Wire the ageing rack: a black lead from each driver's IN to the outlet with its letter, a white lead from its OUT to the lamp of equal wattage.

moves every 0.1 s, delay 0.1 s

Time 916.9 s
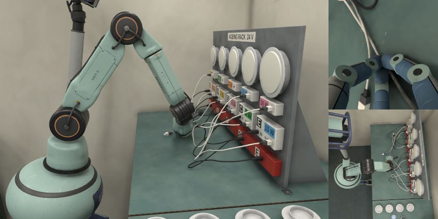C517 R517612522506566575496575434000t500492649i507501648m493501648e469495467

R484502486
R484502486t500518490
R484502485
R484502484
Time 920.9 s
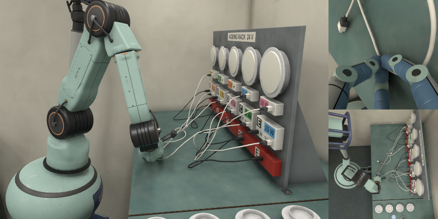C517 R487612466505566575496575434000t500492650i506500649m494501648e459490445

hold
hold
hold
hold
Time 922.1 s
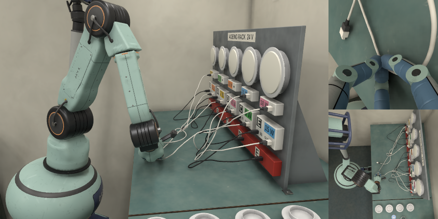C517 R487612466505566575496575434000t500492650i506500649m494501648e459490445

hold
R499502497
R499502494
R499502493
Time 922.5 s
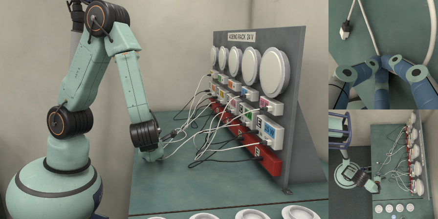C517 R487612466505566575496575434000t500492650i507500649m494501648e459490445

R499502493
R499502493
R499502493
R498502493
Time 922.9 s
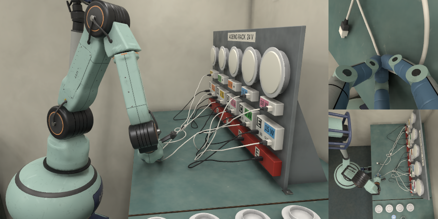C517 R487612463505566575496575434000t500492650i506500649m494501648e459491443

R498502493
R499502493
R499502493
R499502493
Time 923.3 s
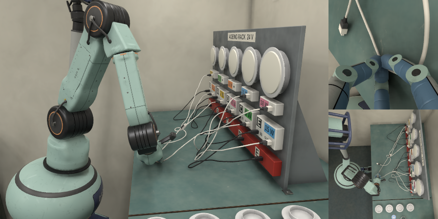C517 R486612461505566575496575434000t500492650i507500649m495500648e459491442

R499502493
R498502492
R498502492
R499502493
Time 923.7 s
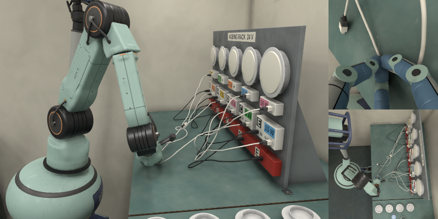C517 R485612458505566575496575434000t500492650i507500649m495500648e459491441

R499502493
R498502492
R498501492
R501500501
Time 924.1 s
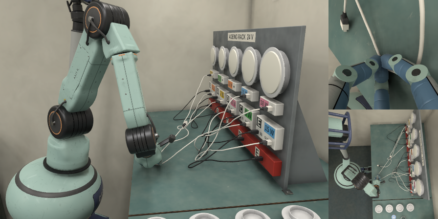C517 R485612456505566575496575434000t500492650i507499649m495500648e459492440

R501501504
hold
hold
hold
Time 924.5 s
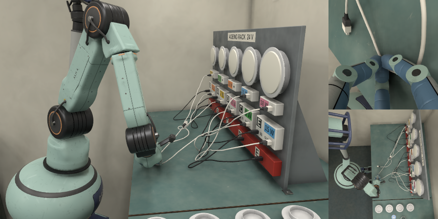C517 R485612456505566575496575434000t500492649i507500649m495501648e459491440

hold
hold
hold
R500502498
R499502496
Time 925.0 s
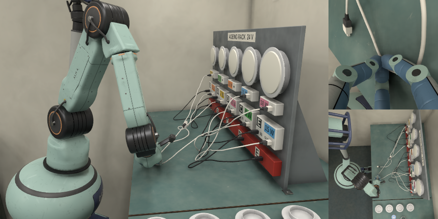C517 R485612456505566575496575434000t500492649i507500649m495501648e459491440

R499502493
R499502492
R499502492
R500500500500500500500
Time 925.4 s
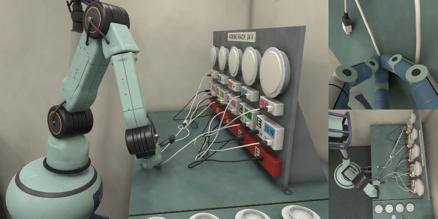C517 R485612454505566575496575434000t500492650i507500649m495500648e459492439

R500501502
hold
hold
hold
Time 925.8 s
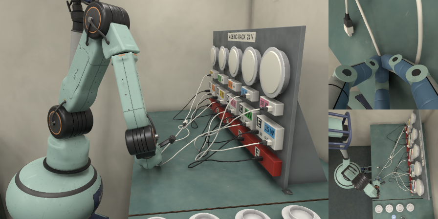C517 R485612454505566575496575434000t500492650i507500649m495501648e459492439

hold
R499502496499500501500
R499502492
R499502489
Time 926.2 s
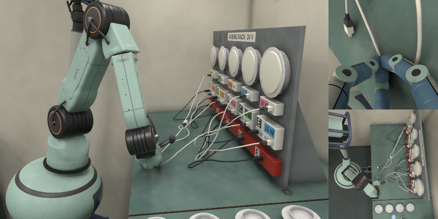C517 R485612454505566575496575434000t500492650i507500649m495500648e460492438

R499502488499500500500
R498501488
R498501488
R499502489
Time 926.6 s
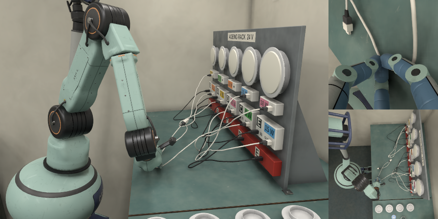C517 R485612449505566575496575434000t500492650i507499649m495501648e460493436

R500502491m517492489
R500502494
hold
hold
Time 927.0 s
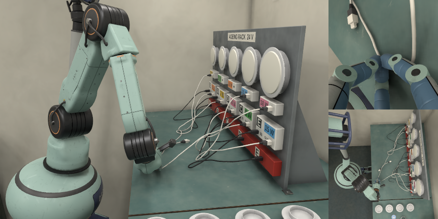C517 R485612447505566575496575434000t500492650i507499649m495500648e460493435

hold
hold
hold
R501501499
R507501500
